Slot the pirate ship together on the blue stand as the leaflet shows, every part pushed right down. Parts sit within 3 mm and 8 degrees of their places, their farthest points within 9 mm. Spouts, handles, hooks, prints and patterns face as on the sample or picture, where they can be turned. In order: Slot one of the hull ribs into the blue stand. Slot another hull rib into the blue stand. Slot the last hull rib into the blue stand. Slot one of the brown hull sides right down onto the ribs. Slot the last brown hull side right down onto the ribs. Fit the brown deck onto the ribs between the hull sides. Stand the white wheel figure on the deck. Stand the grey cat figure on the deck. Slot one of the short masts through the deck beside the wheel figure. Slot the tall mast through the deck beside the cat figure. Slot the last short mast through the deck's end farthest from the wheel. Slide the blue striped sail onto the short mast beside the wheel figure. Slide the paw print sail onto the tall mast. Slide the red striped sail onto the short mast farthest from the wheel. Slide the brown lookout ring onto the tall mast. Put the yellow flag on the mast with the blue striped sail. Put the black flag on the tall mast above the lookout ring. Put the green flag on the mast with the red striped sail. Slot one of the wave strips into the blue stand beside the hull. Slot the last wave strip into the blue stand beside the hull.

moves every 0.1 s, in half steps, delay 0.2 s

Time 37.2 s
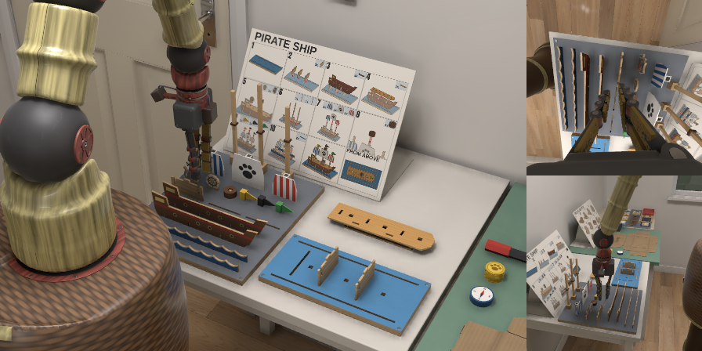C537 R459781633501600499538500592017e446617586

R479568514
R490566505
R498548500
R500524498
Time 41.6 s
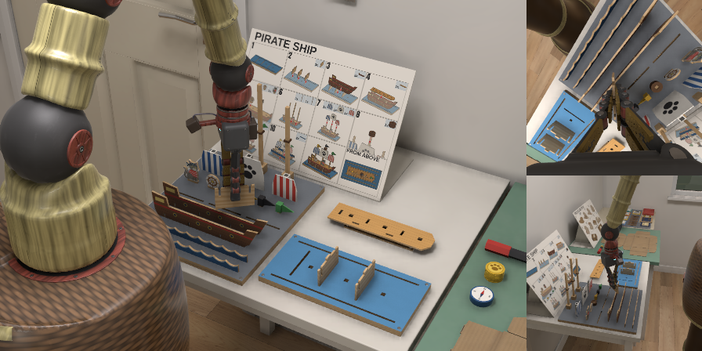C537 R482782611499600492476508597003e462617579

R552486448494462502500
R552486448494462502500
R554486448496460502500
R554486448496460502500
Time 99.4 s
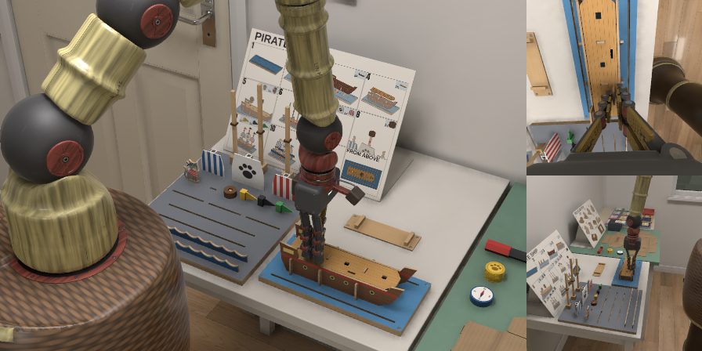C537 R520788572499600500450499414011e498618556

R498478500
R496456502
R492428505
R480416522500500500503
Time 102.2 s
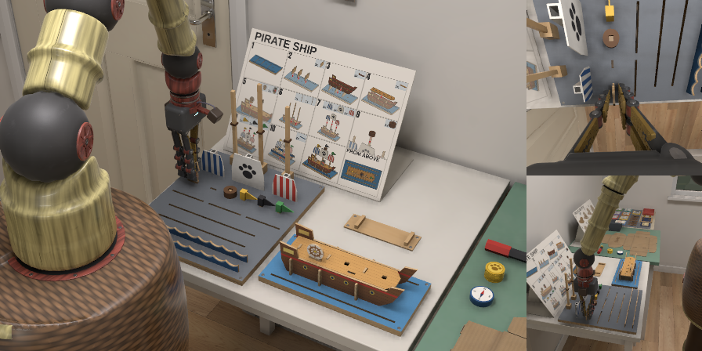C537 R454797653500600499450499414017e442635603

hold
hold
hold
R500496496
R500494494
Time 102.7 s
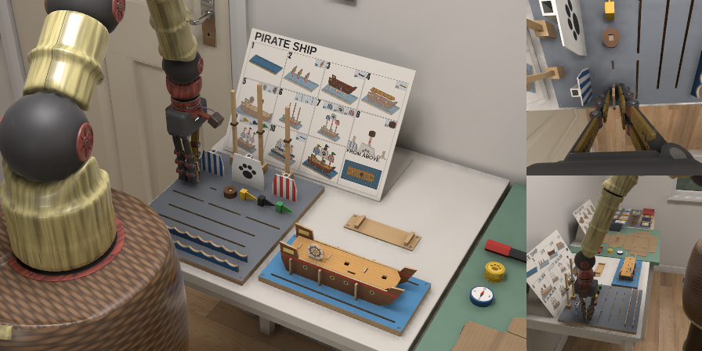C537 R454798653500600500450500414017e443636603

hold
hold
hold
R500496498500500500483
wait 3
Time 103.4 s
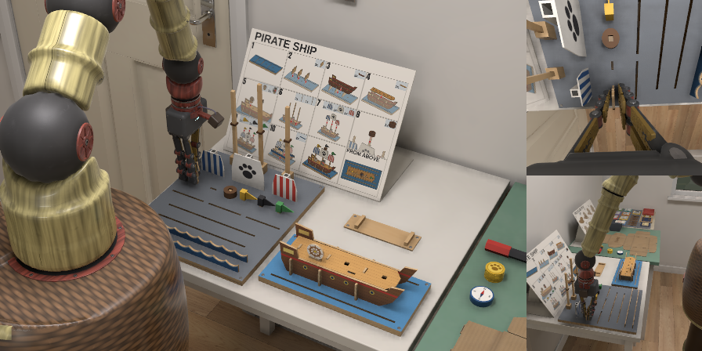C537 R454798652500600500450500414017e443636603

hold
hold
hold
hold
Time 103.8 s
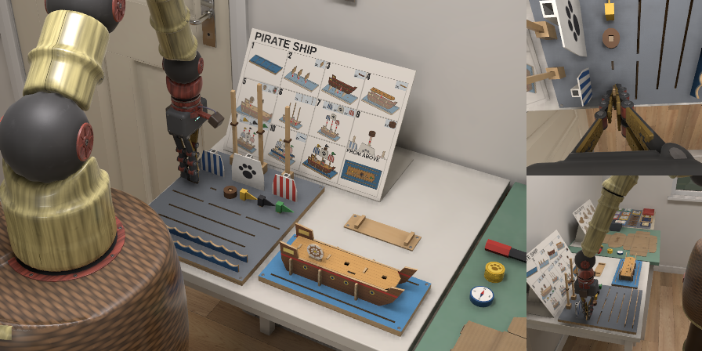C537 R454798652500600500450500414004e443636603

R500492496
R500480496
R507464489
R520446474
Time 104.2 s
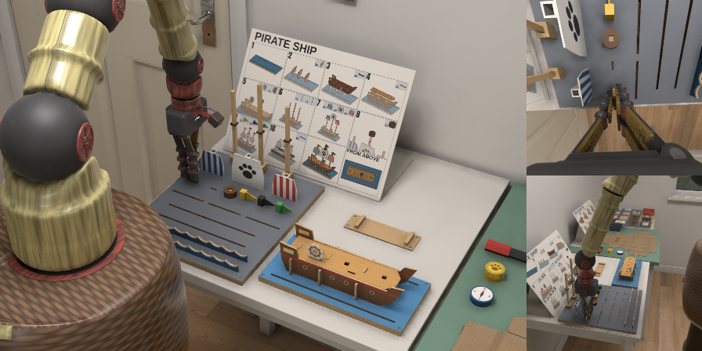C537 R454797652500600500450500413004e443636603

R540442453500500498500
R560452435500500494500
R571468421499500492500
R573478418498500494500
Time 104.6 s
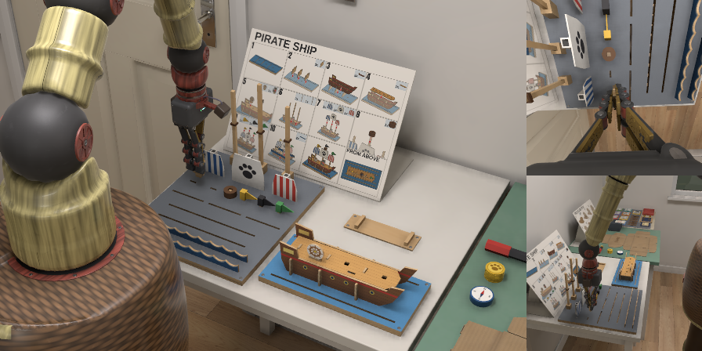C537 R460788646501600500450501414004e445627598

R575482416498500494500
R575482416499500492500
R575480416499500492500
R575480416499500492500
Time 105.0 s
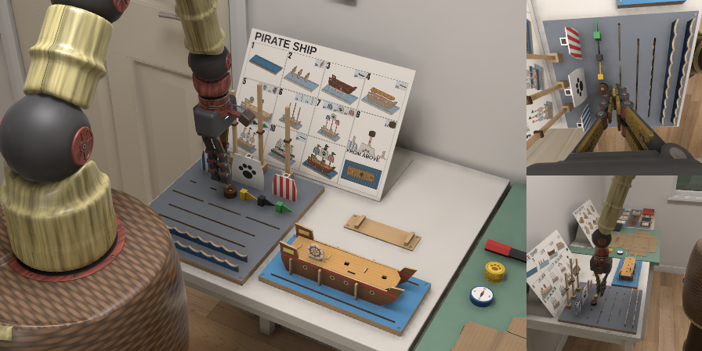C537 R475784629505600501450503413004e454619590

R575480416499500492500
R575480414499500492500
R577480416499500492500
R577480416499500492500
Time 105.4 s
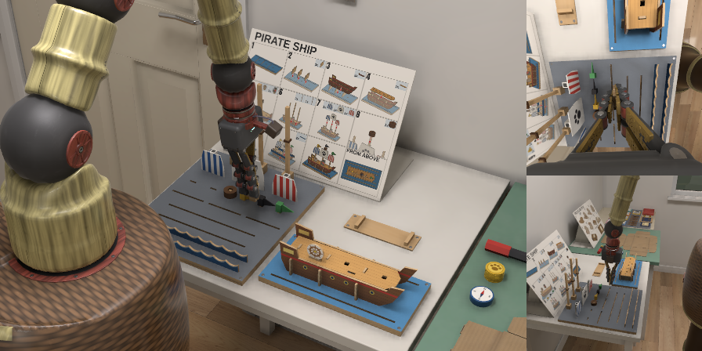C537 R490780612510600501450505413004e464613581

R577480416499500492500
R575480416499500492500
R575480416499500492500
R577478416499500492500
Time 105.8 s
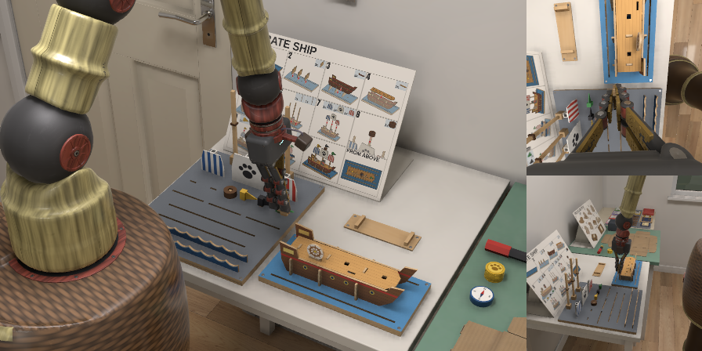C537 R506777595514599500451507413004e473609569

R577478416499498492500
R577480416499500492500
R577488418499500492500e540502449
R573504420499500492500
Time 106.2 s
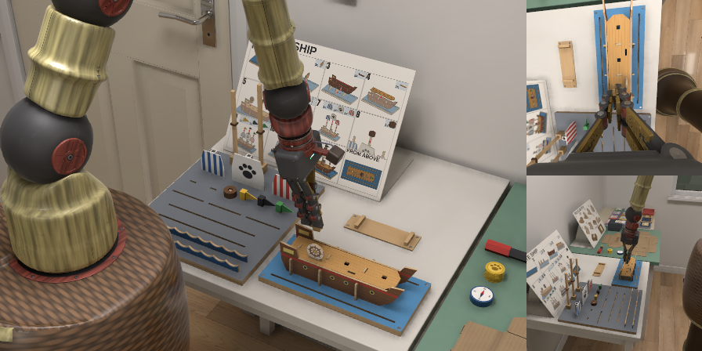C537 R521773578519598501452510413004e480607556

R560526433499500492500
R538546457
R516550481
R504542496
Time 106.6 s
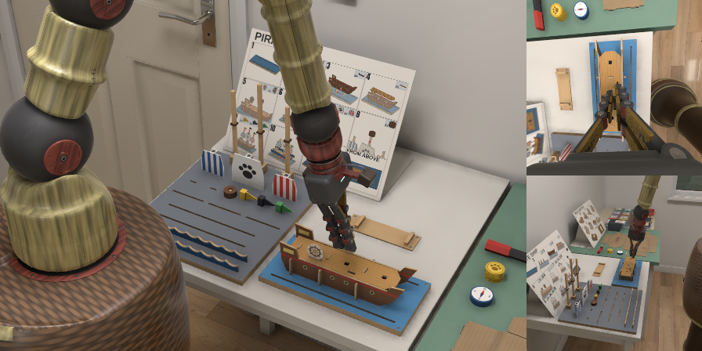C537 R534776563523597500452512413004e487609544

R500524502
R498508502
hold
hold
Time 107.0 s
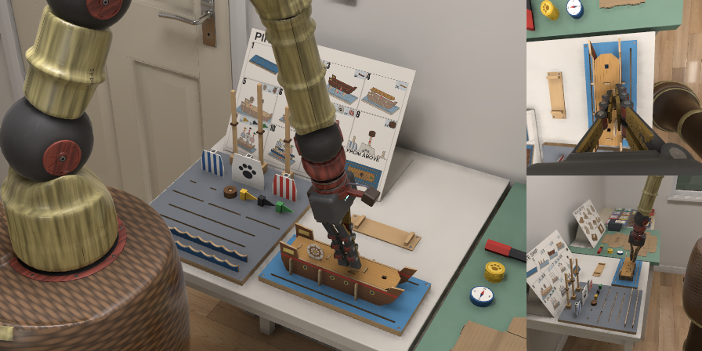C537 R536784562523597500452511413004e488618543

hold
hold
R496498500
R494498502
hold
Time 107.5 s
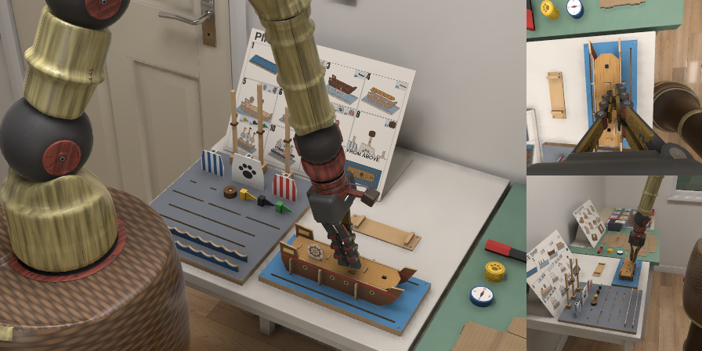C537 R536784562524597500452512413004e488618543

hold
hold
R498502498
R498506498
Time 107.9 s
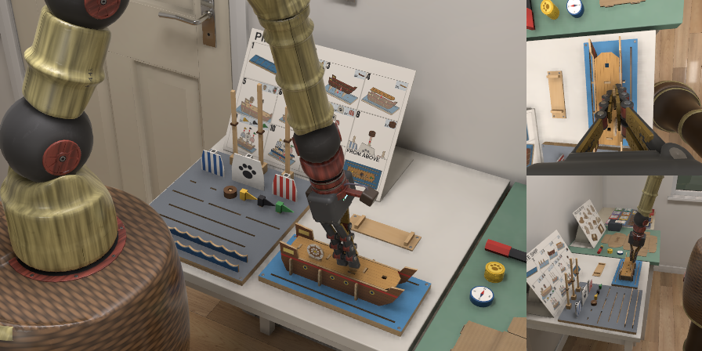C537 R535784563524597500452512413004e488618543

R496506496
R497502494
R495502494
R493502493
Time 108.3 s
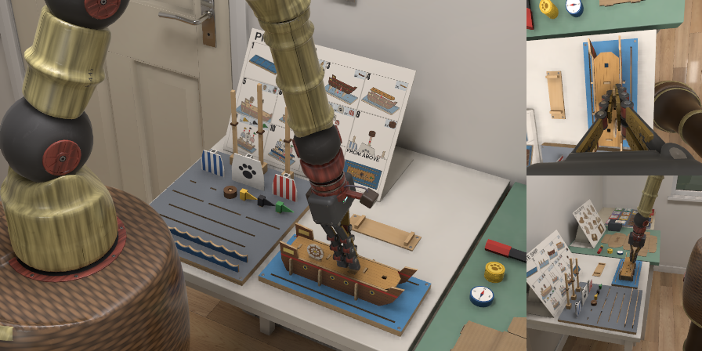C537 R536785563524597500452512413004e488619543

R492502497498500504500
R494502502495502508500
R498502504495502512500
R500502502497500514500
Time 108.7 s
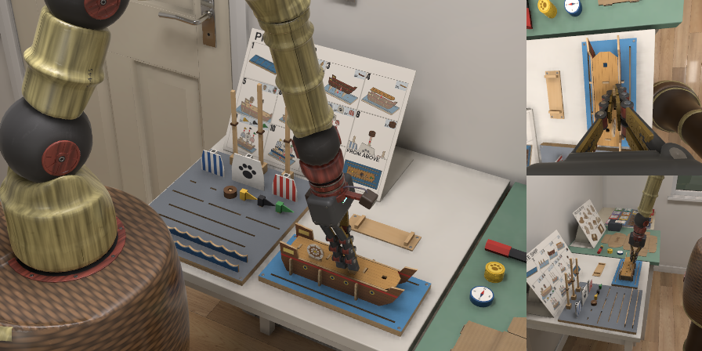C537 R535785562523597500452511413004e488619543

R500502498499500514500
R502500498499502512500
R502500498499502512500
R498502498501500510500
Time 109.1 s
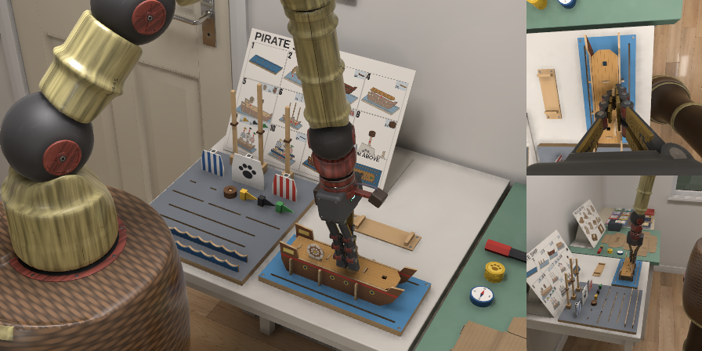C537 R536785563513599497451504413004e499616549

R496504498503500508500
R498506496503500508500
R500508494503500512500
R502510498505500512500
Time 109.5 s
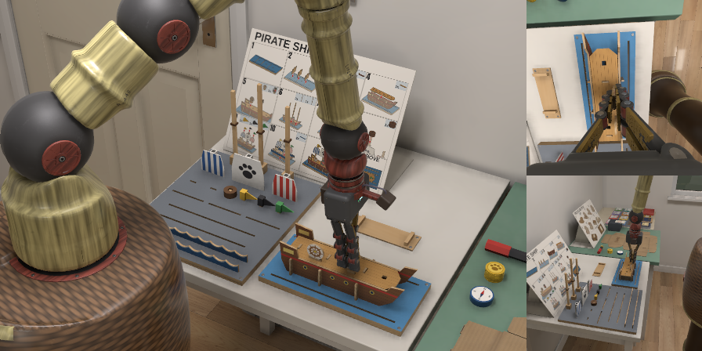C537 R536786563507600498450501413004e504616550

R500512498503500508500
R498510500502500504500
hold
R498506498
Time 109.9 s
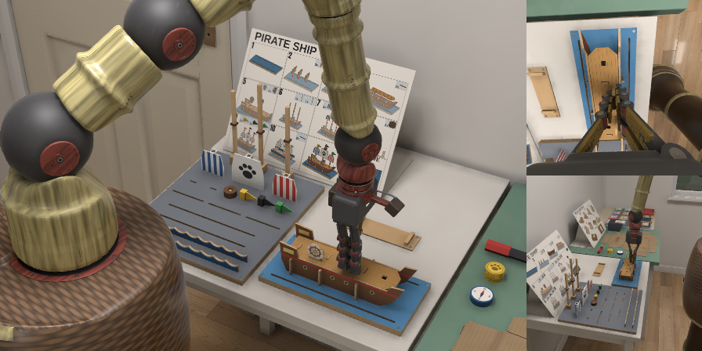C537 R537787562500600500450500413004e507618547

R498500498
R498498498
hold
hold
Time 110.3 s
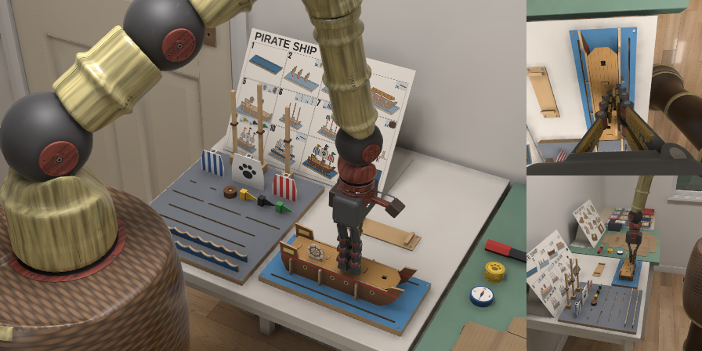C537 R537787562500600500450499413004e508619547

R498498500500500500510
R498498500500500500508
hold
hold
hold
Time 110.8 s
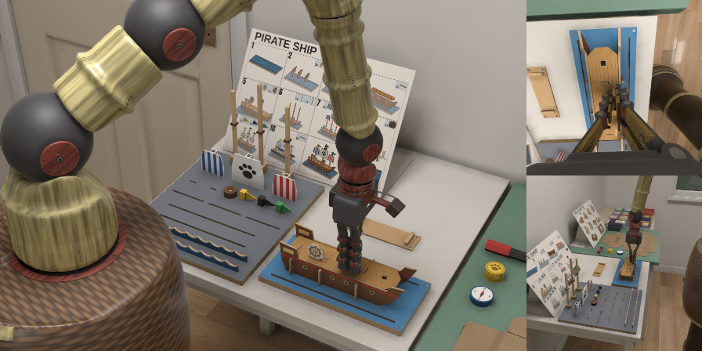C537 R537787562499600499450499413004e508619547

hold
R496490498
R496478498
R498458500
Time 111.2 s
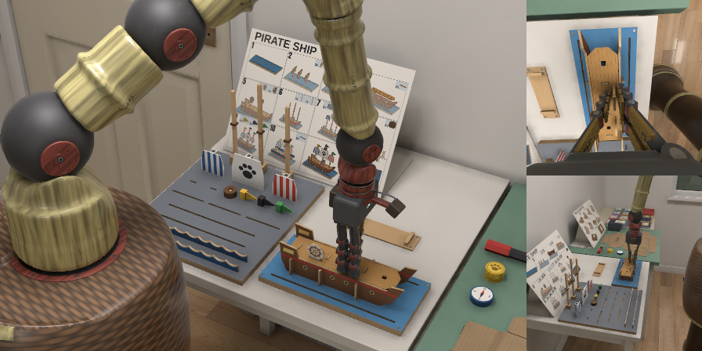C537 R537788563499600500450499413014e508619547

R498432500
R498410506
R495396516
R487406539502500506510
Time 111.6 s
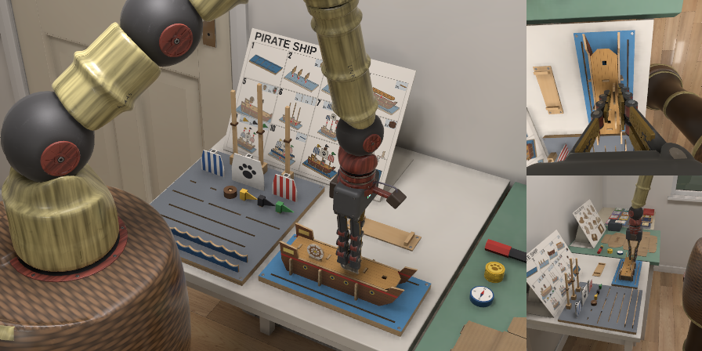C537 R537780562500600500450500413014e504612545

R480432573509500515500
R476466598514500523500
R475488610516500525500
R473502612514500525500
